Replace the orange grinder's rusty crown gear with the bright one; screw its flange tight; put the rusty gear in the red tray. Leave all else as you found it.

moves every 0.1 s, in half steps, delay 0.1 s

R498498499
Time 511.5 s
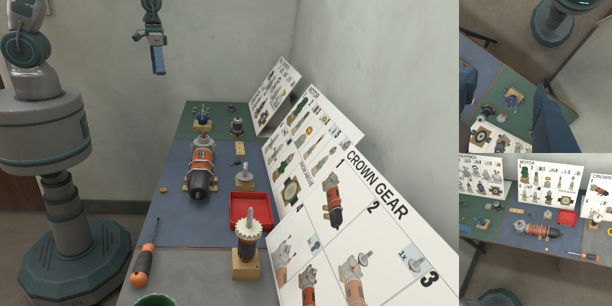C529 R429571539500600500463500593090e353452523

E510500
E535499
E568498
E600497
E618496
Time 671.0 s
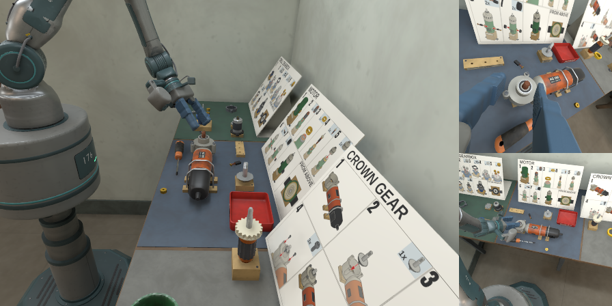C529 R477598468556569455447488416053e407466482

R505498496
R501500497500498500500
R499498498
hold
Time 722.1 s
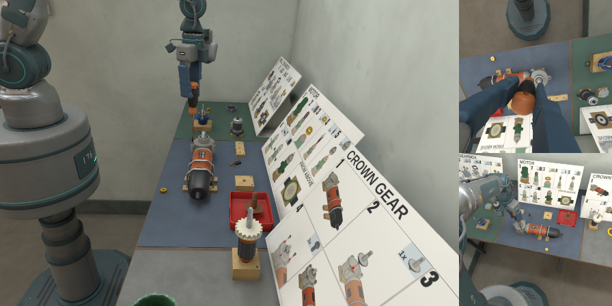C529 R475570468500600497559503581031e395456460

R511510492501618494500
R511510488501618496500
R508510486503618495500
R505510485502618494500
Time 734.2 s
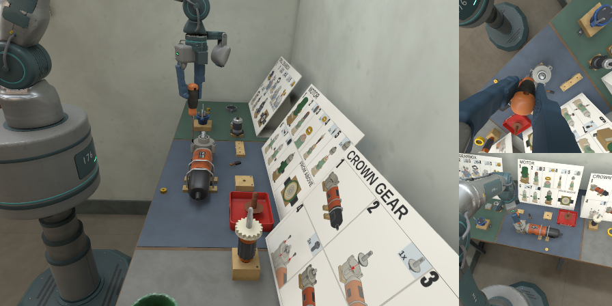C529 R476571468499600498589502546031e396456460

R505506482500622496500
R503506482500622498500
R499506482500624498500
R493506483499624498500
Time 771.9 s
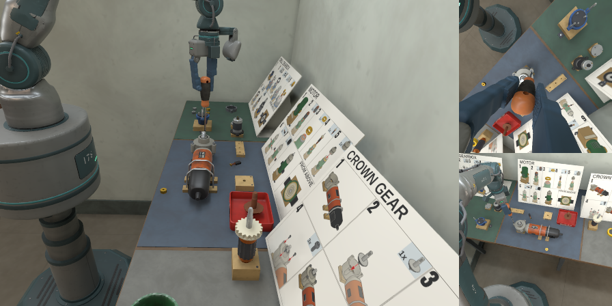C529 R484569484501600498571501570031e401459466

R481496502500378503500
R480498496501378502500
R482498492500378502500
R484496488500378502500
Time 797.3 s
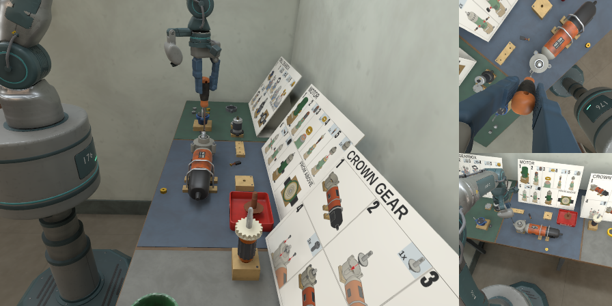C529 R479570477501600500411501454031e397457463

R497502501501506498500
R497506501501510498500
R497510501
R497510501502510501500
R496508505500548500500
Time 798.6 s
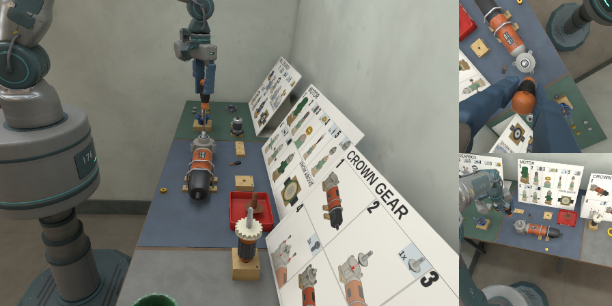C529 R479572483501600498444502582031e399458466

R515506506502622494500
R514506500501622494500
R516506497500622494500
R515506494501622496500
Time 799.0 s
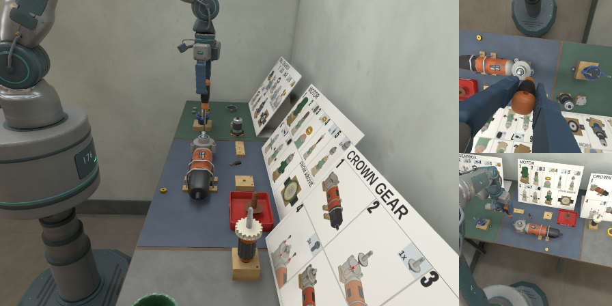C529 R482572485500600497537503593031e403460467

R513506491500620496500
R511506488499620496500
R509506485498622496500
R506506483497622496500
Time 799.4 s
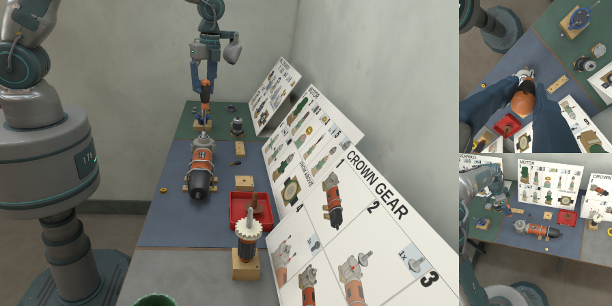C529 R485572483498600498594502533031e405462466

R502506482498622498500
R498506480498622496500
R494506481497624496500
R490506483497624499500
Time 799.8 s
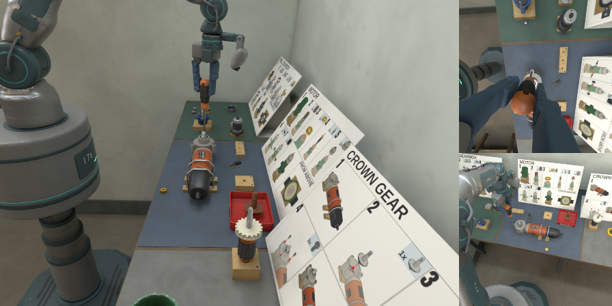C529 R486572480498600499592502460031e406462465

R489506485499614498500
R491504492
R496502500498512499500
R497494501497490501500
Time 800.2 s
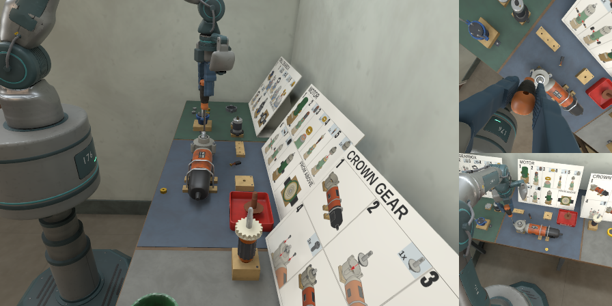C529 R485572477498600501544501410031e404461464

R497486501
R496484498500498500500
R496490498500492500500
R502496505500454500500
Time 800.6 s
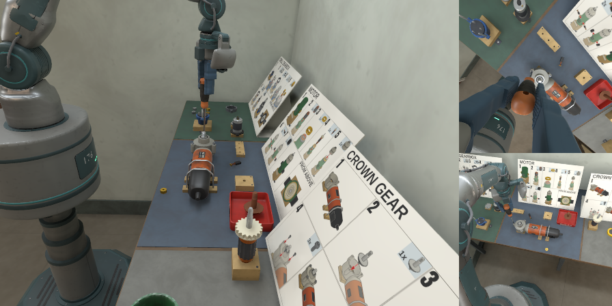C529 R485570478498600500548501412031e404460464

R506498510502410501500
R504498515502386501500
R501498516503382500500
R498496515502382499500
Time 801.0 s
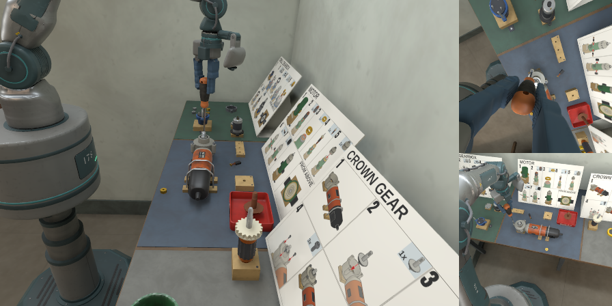C529 R486570480498600498591501457031e405461465

R494496515502382499500
R490496513502380500500
R487498511502380500500
R484498510502382501500
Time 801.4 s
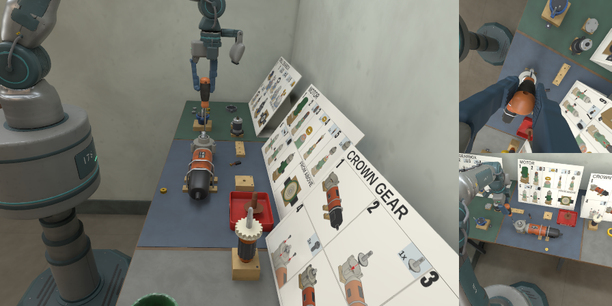C529 R485570483500600498591501541031e403460466

R484496507501382503500
R483496504500382503500
R482496498501382502500
R481498495501380502500
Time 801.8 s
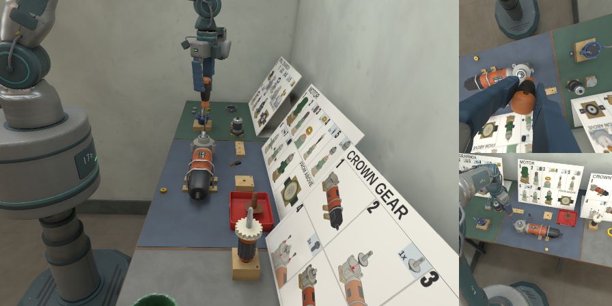C529 R483570484500600498540502592031e401459467

R482498493500380502500
R484498490500382502500
R485496486500382500500
R488496483500380500500
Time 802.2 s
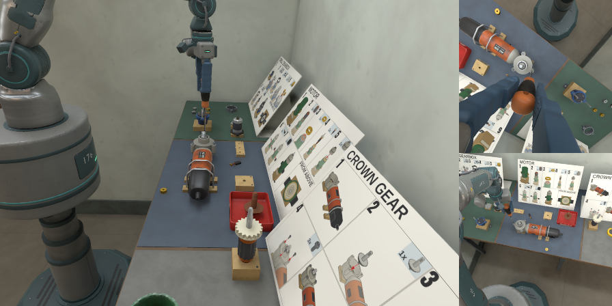C529 R479570483501600499457502590031e399458466

R492496484500380500500
R497498484498382501500
R500498482500382500500
R503498482500380500500
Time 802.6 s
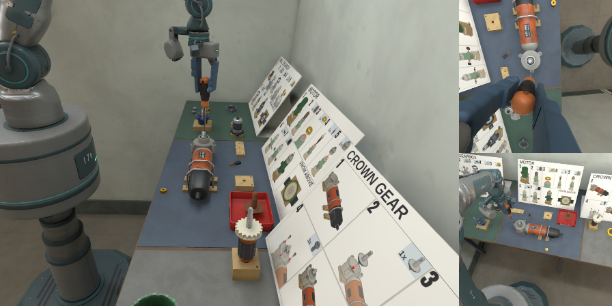C529 R478570480502600500401502517031e397457464

R505496484500388500500
R504496490500428500500
R499496496500472500500
hold
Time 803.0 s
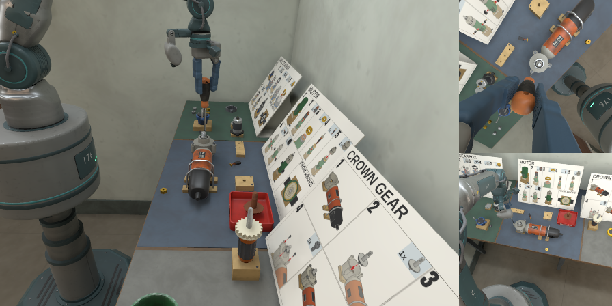C529 R479570477501600501410501456031e398457463

hold
R500502500500484500500
R501506498500468500500
R501510498500474500500
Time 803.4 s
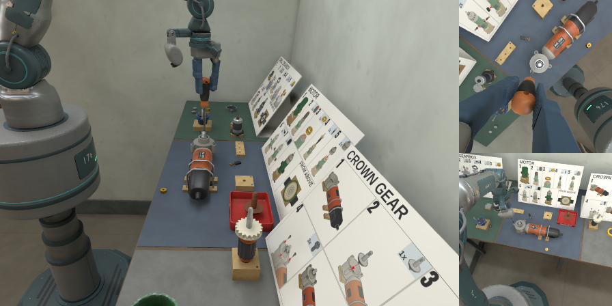C529 R479570477501600501415501448031e398457463

R497510498501498498500
R492508504501546498500
R490506510503592500500
R491506516503614499500
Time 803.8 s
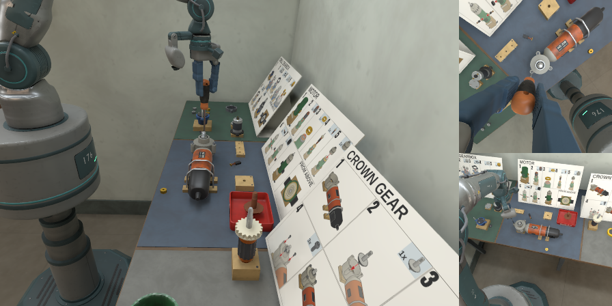C529 R479572478502600501409502459031e398457463

R493506515503612499500
R495506511504576498500
R498506506504534500500
R498506502
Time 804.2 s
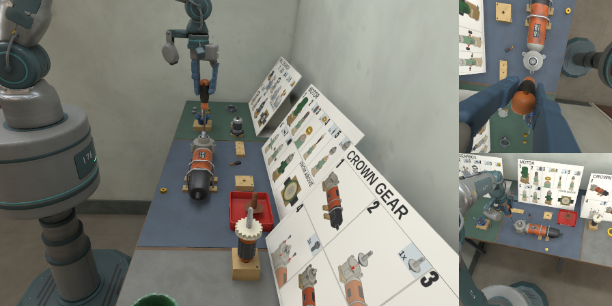C529 R478572480502600500401502517031e398457464

hold
hold
R498504500502494500500
R498502498502484500500
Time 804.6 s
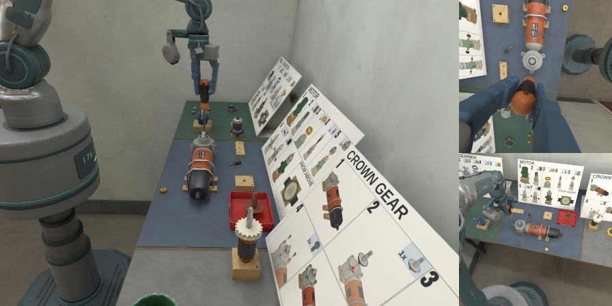C529 R478572480502600500402502519031e398457464

R498494498502484500500
R498486500
R496484500
R498488500
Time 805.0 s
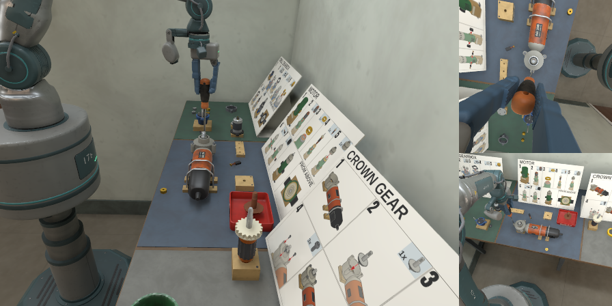C529 R478570480502600501401502511031e397457464

R506492497
R516492496498500500500
R529492491
R538492482
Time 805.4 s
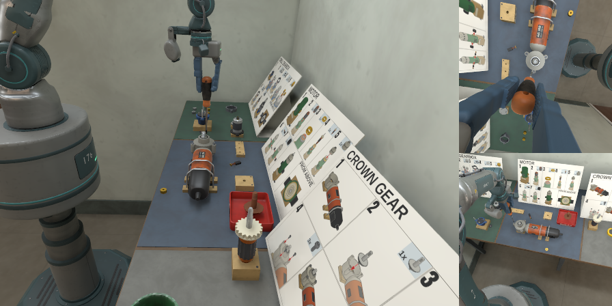C529 R481569479502600500401502511031e399458464

R540492463500502498500
R533494450
R516494446
R502498449
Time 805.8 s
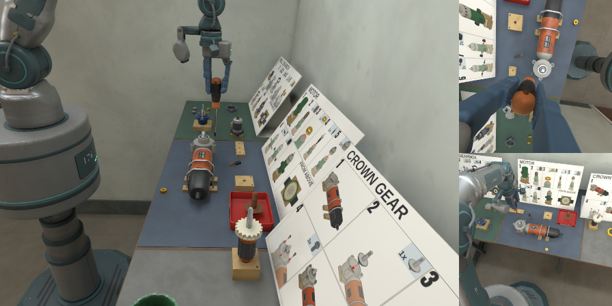C529 R488568470502600500401502512031e403460461

R495498460500502500500
R491500475
R493500489
R496500497
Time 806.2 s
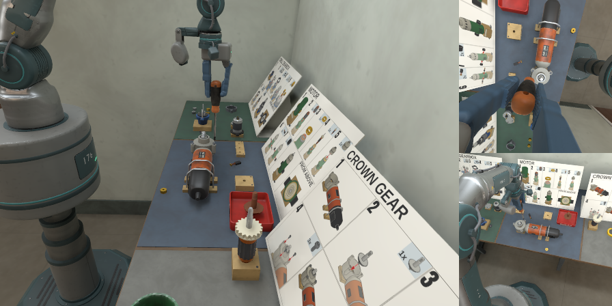C529 R487569464502600501401502513031e403459458

hold
hold
R498502500500504498500
R498506498500508498500
R498510498
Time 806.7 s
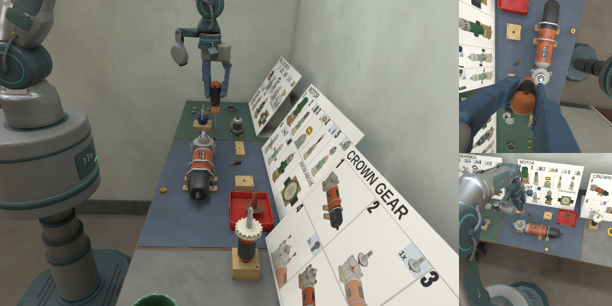C529 R487569464502600500401502514031e403459458

R498510500500510500500
R497510507500548500500
R498512513500592500500
R502512514500614500500
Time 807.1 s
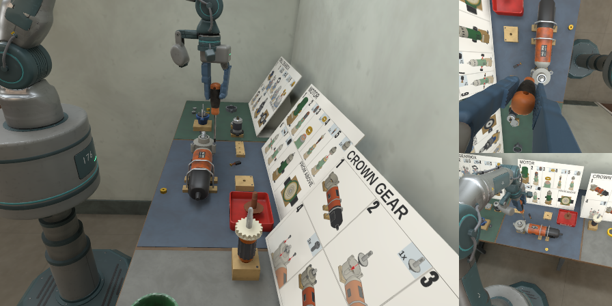C529 R487570465503600500404503529031e403460459

R505512513502620499500
R509512511502620499500
R510512510501620498500
R513512506502620496500
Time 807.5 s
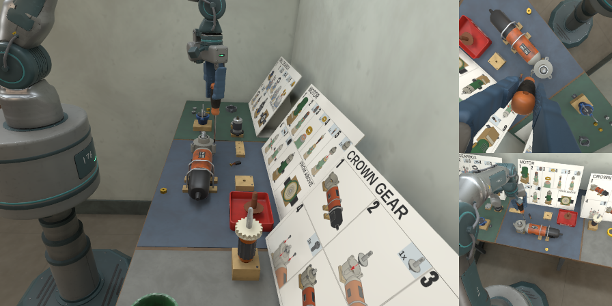C529 R489570468502600497457503590031e405461460

R514512503501620496500
R514512498500620496500
R515512495499622496500
R513508490498622494500
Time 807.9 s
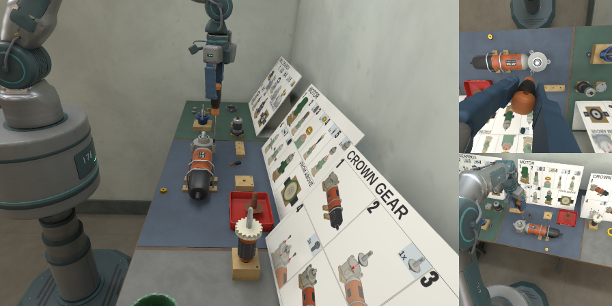C529 R492570469499600497539503592031e408463461

R511508487496620495500
R509508484497620497500
R505508482498622496500
R502508482497622497500
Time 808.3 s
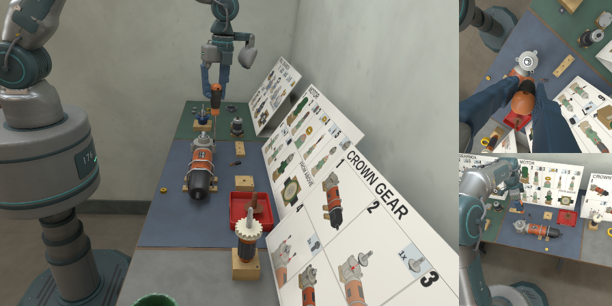C529 R495570467497600498595503530031e411465460

R498508482496620498500
R495508480498620498500
R491508482497620499500
R488508484497620499500
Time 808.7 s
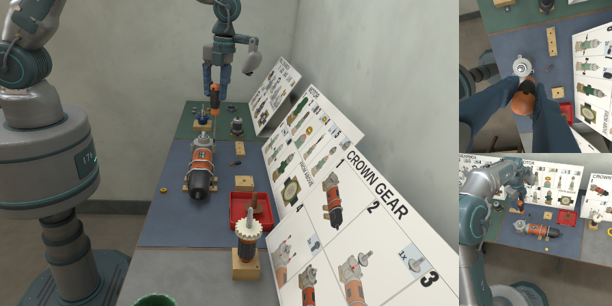C529 R495571463497600500579502438031e411465458

R487504487497614500500
R490496493498574499500
R494486498
R496484499500504500500
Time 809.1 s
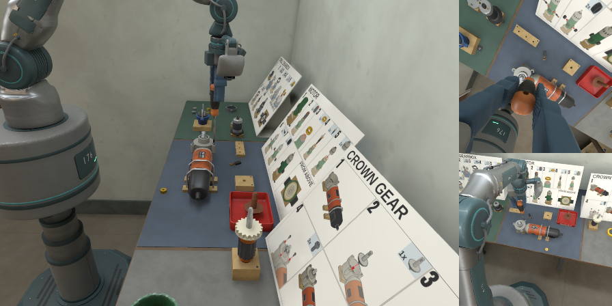C529 R494571461498600502528502404031e410464457

R498488499500494500500
R501494504500452500500
R507496510500406500500
R507498514500384500500
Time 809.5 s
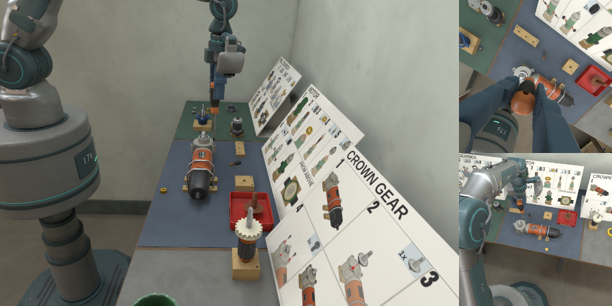C529 R494569461497600501538502407031e410464457

R504500515502380501500
R501498516503380500500
R498496515502378499500
R493496515502378499500
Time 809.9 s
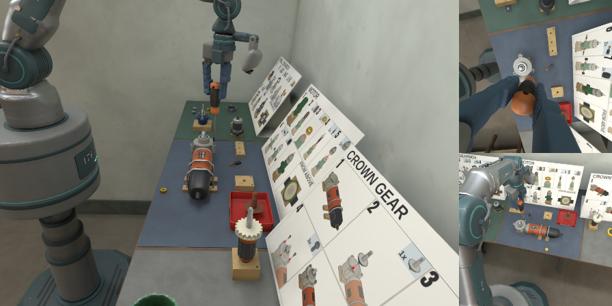C529 R496569465497600498597502478031e411465460

R490498515502378500500
R489498513502380502500
R485498512501380503500
R481496508502378501500
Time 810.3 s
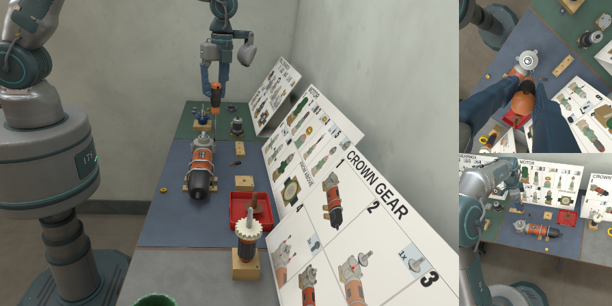C529 R494569468499600497580502560031e409463461

R480496503501378501500
R480496499500378500500
R481498497501378502500
R483496493500378502500
